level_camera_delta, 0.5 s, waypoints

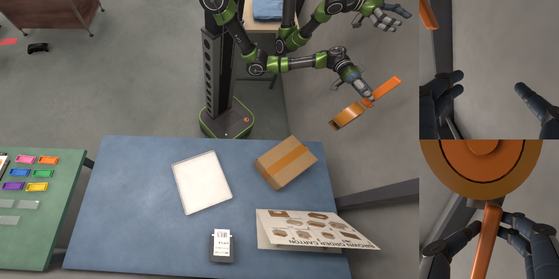R 617 623 463, 51 17 -84, 61 62 50, 18, tips 0 -18 144, 12 21 146, -12 14 146. L 678 459 681, 65 1 -76, 76 3 65, 75, tips 0 47 145, 12 -45 147, -12 -45 147. Base. Camera 1910, -2 91 42, 100 3 0

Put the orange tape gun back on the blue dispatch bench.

R494499496500500500486t500518493i500471486m500490497 L494498496500500500501t500500500i500500500m500500499 B477382435
